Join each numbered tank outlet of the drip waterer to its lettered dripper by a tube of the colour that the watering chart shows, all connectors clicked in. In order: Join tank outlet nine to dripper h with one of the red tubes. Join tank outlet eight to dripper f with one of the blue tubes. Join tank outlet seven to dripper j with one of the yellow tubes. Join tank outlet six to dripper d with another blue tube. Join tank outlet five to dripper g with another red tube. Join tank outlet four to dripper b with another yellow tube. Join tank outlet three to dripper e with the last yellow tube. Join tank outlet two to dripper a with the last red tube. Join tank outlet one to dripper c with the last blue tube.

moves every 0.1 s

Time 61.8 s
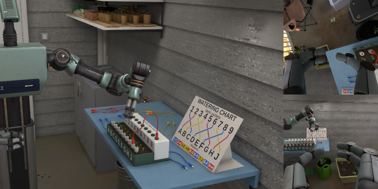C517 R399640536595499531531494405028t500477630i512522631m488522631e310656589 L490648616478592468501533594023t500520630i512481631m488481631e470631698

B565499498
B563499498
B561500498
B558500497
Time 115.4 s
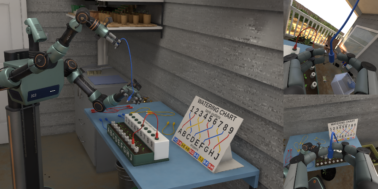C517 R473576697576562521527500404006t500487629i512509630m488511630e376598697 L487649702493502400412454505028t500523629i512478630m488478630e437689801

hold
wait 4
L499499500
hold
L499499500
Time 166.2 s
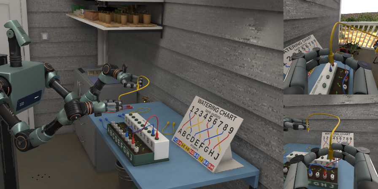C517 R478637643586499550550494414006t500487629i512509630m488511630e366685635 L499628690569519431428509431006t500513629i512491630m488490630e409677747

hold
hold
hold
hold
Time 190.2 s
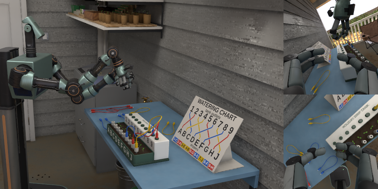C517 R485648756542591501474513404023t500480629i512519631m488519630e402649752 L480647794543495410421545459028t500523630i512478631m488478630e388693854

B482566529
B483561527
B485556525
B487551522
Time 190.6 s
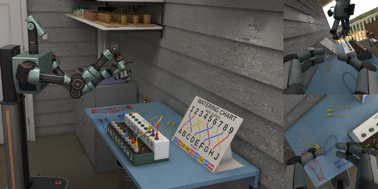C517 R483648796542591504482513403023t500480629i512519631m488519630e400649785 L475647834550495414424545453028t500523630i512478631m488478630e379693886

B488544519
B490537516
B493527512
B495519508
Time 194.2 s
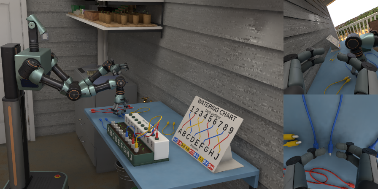C517 R467716819500600500433500426023t500480629i512519631m488519630e390672806 L470647861555495416427545449028t500523630i512478631m488478630e371693907

R497507495
R495506495
R494504494
R494504494
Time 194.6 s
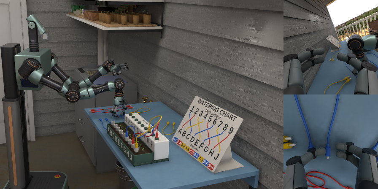C517 R465718817500600500433501426023t500480629i512519631m488519630e388676805 L470647861555495416427545449028t500523630i512478631m488478630e371693907

R495505495
R496505498
R498503499
hold
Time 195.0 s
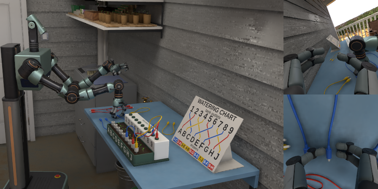C517 R465720816500600500433500426022t500480629i512519630m488519630e387678804 L470647861555495416427545449028t500523630i512478631m488478630e371693907

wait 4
R499500500
hold
hold
Rt500506500i500495500m500495500
hold
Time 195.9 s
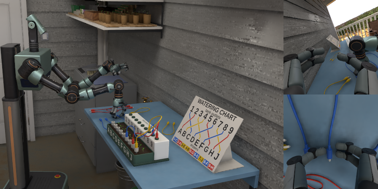C517 R465720816500600500433500426017t500483629i512517630m488517630e387677804 L470647861555495416427545449028t500523630i512478631m488478630e371693907

R499501500t500505500
Rt500503500i500495500m500496500
Rm500496500
Rt500498500i500496500m500500501
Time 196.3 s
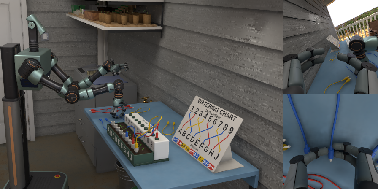C517 R465720816500600500433500426010t500486629i512512630m488513630e387677804 L470647861555495416427545449028t500523630i512478631m488478630e371693907

Ri500496500
Rt500502499i500499499m500498499
Rt500508496i500496498m500494498
Rt500513493i500493496m500490495
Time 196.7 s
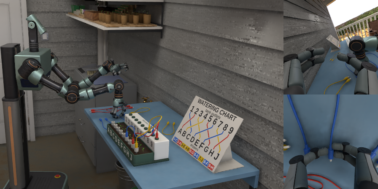C517 R465721816500600500433500426008t500487628i512510630m488512630e387677804 L470647861555495416427545449028t500523630i512478631m488478630e371693907

R499500499t500513493i500490495m500489495
hold
Rt500512493
Ri500490495m500489495
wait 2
R499496500
R499490500
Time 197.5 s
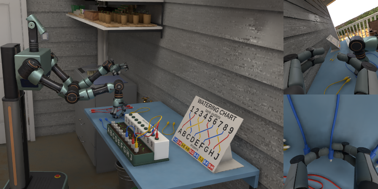C517 R465720816500600500433500426006t500488628i512510630m488512630e387677804 L470647861555495416427545449028t500523630i512478631m488478630e371693907

R500480500
R500472500501499500500
R504462503502495498500
R509453507504488495500
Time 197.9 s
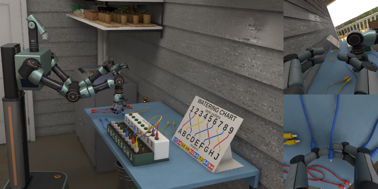C517 R466710817501600502435502424006t500488628i512510630m488512630e389674804 L470647861555495416427545449028t500523630i512478631m488478630e371693907

R513446512506482491500
R515441515508477488500
R515438516508474487500
R513436515506472485500
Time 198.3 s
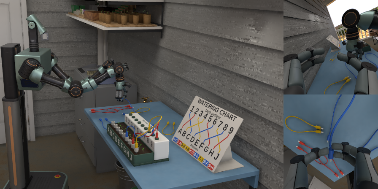C517 R472687823514598513463518409006t500488628i512510630m488512630e394665804 L470647861555495416427545449028t500523630i512478631m488478630e371693907

R510435514505472484500 L500504500500500502500
R507436513503472484500 L502514500499500505500
R505433512502472482500 L505528501498500509500
R502434511500472481500 L507541501497500513500
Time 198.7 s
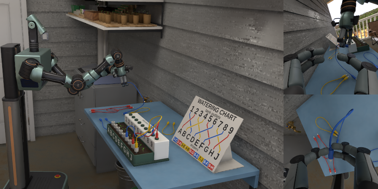C517 R477660829529592526507525404006t500488628i512510630m488512630e398655804 L471653861555498416424539449028t500523630i512478631m488478630e370694908

R500435510500474480500 L506550501496499516500
R500434510499474479500 L505558501496499519500
R499437509499476478500 L502558501496499518500
R497438508499478478500 L500558501497499518500
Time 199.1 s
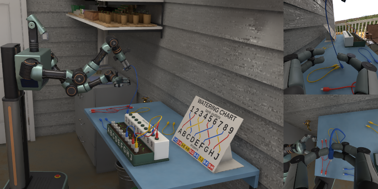C517 R478633833543582538547515413006t500488628i512510630m488512630e400644803 L474676862555507417417517446028t500523630i512478631m488478630e366698908

R496448506499482481500 L498548500497499515500
R495459505499487485500 L497537500498500512500
R496476503499492491500 L498521500499500507500
L498509500
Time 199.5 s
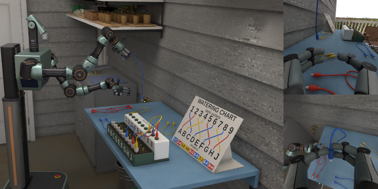C517 R477616835551573545565501424006t500488628i512510630m488512630e401638802 L473692862554514417416501446028t500523630i512478631m488478630e364699908

R499497500500499499500 L499501500
hold
hold
hold
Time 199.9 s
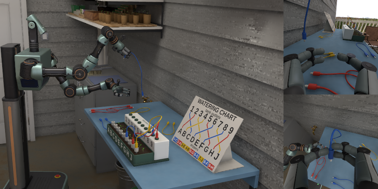C517 R477616836551572546566500425006t500488628i512510630m488512630e401638802 L473693862554514417416500446028t500523630i512478631m488478630e363700908

hold
hold
hold
hold
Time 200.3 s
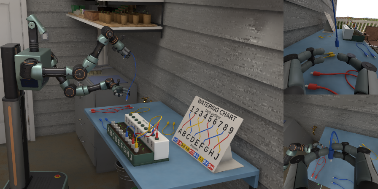C517 R477616836551572546566501425006t500488628i512510630m488512630e401638802 L473693862554514417416500446028t500523630i512478631m488478630e363700908

hold
hold
hold
hold
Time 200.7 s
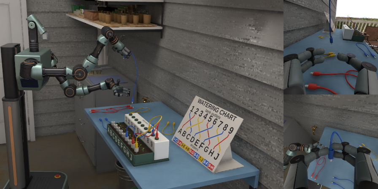C517 R477616836551572546566501425006t500488628i512510630m488512630e401638802 L473693862554514417416500446028t500523630i512478631m488478630e363699908

hold
hold
hold
hold
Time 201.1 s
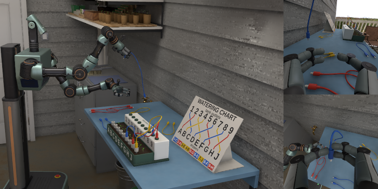C517 R477616836551572546566501425006t500488628i512510630m488512630e401638802 L473693862554514417416500446028t500523630i512478631m488478630e363699908

hold
hold
hold
hold
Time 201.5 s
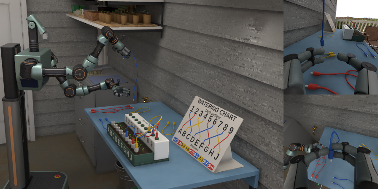C517 R477616836551572546566501425006t500488628i512510630m488512630e401638802 L473693862554514417416500446028t500523630i512478631m488478630e363700908

hold
hold
hold
hold
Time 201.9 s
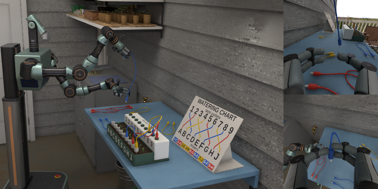C517 R477616836551572546566501425006t500488628i512510630m488512630e401638802 L473693862554514417416500446028t500523630i512478631m488478630e363700908

hold
hold
hold
hold
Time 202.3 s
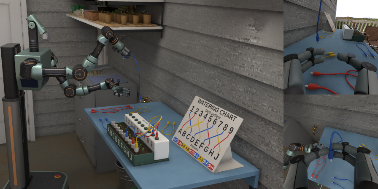C517 R477616836551572546566501425006t500488628i512510630m488512630e401638802 L473693862554514417416500446028t500523630i512478631m488478630e363700908

hold
hold
hold
hold
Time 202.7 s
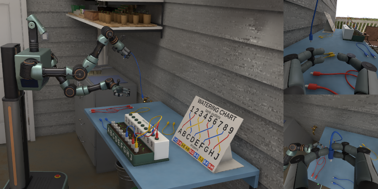C517 R477616836551572546566501425006t500488628i512510630m488512630e401638802 L473693862554514417416500446028t500523630i512478631m488478630e363700908

hold
hold
hold
hold
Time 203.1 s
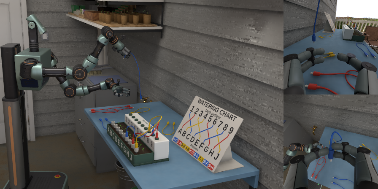C517 R477616836551572546566501425006t500488628i512510630m488512630e401638802 L473693862554514417416500446028t500523630i512478631m488478630e363700908

hold
hold
hold
hold
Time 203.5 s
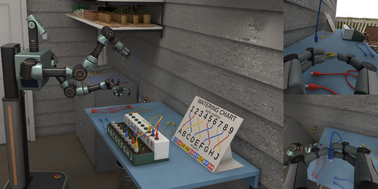C517 R477616836551572546566501425006t500488628i512510630m488512630e401638802 L473693862554514417416500446028t500523630i512478631m488478630e363700908

hold
hold
hold
hold
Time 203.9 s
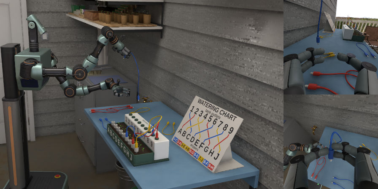C517 R477616836551572546566501425006t500488628i512510630m488512630e401638802 L473693862554514417416500446028t500523630i512478631m488478630e363700908

hold
hold
hold
hold
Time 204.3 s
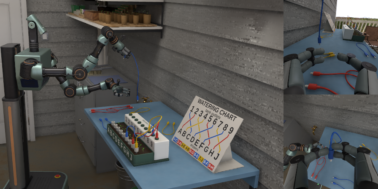C517 R477616836551572546566501425006t500488628i512510630m488512630e401638802 L473693862554514417416500446028t500523630i512478631m488478630e363700908

hold
hold
hold
hold
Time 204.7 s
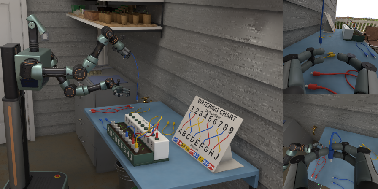C517 R477616836551572546566501425006t500488628i512510630m488512630e401638802 L473693862554514417416500446028t500523630i512478631m488478630e363700908

hold
hold
hold
hold
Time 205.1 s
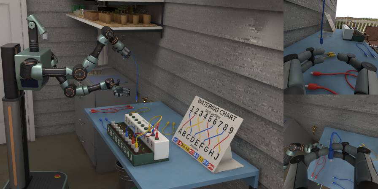C517 R477616836551572546566501425006t500488628i512510630m488512630e401638802 L473693862554514417416500446028t500523630i512478631m488478630e363700908

hold
hold
hold
hold
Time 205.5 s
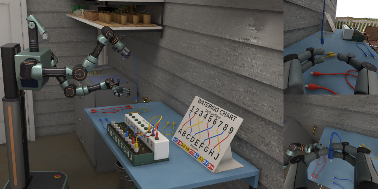C517 R477616836551572546566501425006t500488628i512510630m488512630e401638802 L473693862554514417416500446028t500523630i512478631m488478630e363700908

hold
hold
hold
hold
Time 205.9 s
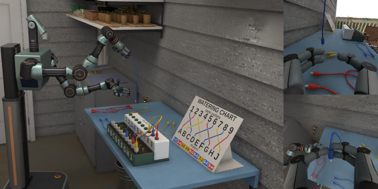C517 R477616836551572546566501425006t500488628i512510630m488512630e401638802 L473693862554514417416500446028t500523630i512478631m488478630e363700908

hold
hold
hold
hold
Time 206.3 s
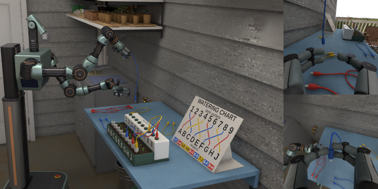C517 R477616836551572546566501425006t500488628i512510630m488512630e401638802 L473693862554514417416500446028t500523630i512478631m488478630e363700908

hold
hold
hold
hold
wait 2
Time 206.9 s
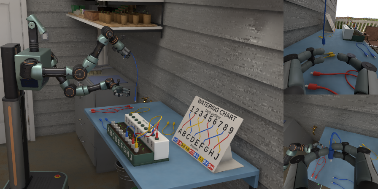C517 R477616836551572546566501425006t500488628i512510630m488512630e401638802 L473693862554514417416500446028t500523630i512478631m488478630e363700908

hold
hold
hold
hold
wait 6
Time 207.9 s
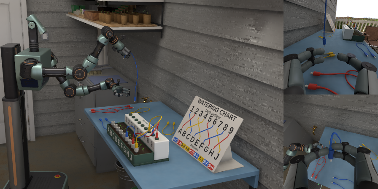C517 R477616836551572546566501425006t500488628i512510630m488512630e401638802 L473693862554514417416500446028t500523630i512478631m488478630e363700908

hold
hold
hold
hold
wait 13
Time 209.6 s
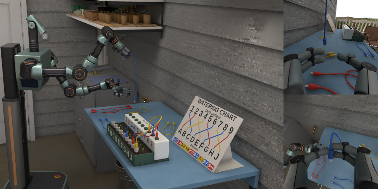C517 R477616836551572546566501425006t500488628i512510630m488512630e401638802 L473693862554514417416500446028t500523630i512478631m488478630e363700908

hold
hold
hold
hold
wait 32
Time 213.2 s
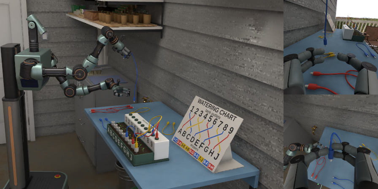C517 R477616836551572546566501425006t500488628i512510630m488512630e401638802 L473693862554514417416500446028t500523630i512478631m488478630e363700908

L505499496500499499500
L511499491501498498500
L520498485501498497500
L525498480502498497500
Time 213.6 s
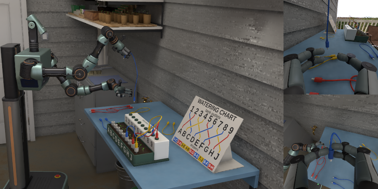C517 R477616836552572546566501425006t500488628i512510630m488512630e401638802 L480693857556513418417503444028t500523630i512478631m488478630e366697905

L529499475502497497500
L527501474502497497500
L522501476
L516501480
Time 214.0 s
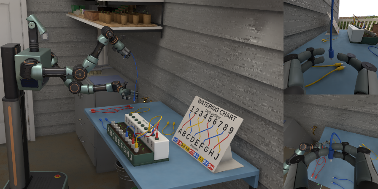C517 R477616835552572546566501425006t500488628i512510630m488512630e401638802 L490693847558513420419507442028t500523630i512478631m488478630e375689898

L510501486
R498499500 L506501490
L502500495
L500499498
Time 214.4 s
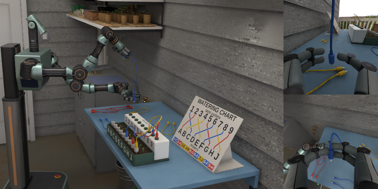C517 R477616835551572546566501425006t500488628i512510630m488512630e401638802 L493694843559513420419507442028t500523630i512478631m488478630e379685896

hold
hold
L498498500
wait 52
Lt500498500i500501500m500501500
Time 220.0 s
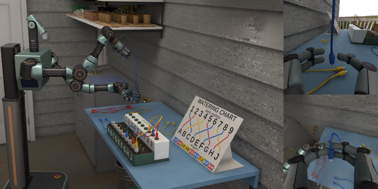C517 R477616835551572546566501425006t500488628i512510630m488512630e401638802 L493694843559513420419507442028t500523630i512478631m488478630e379685896

L497498500t500494500i500505500m500505500
L496498501500501500500
Li500505500m500505500
Lt500498500i500505500m500505500
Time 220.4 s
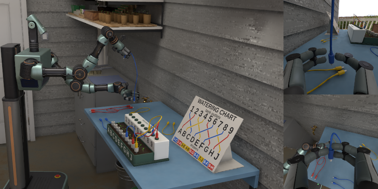C517 R477616835551572546566501425006t500488628i512510630m488512630e401638802 L492694844558513420419507442018t500518630i512483631m488483630e378685896

Lt500498500i500505500m500505500
Lt500497500i500505500m500505500
Lt500496500i500505500m500505500
L498497500501500500500t500496500i500505500m500505500
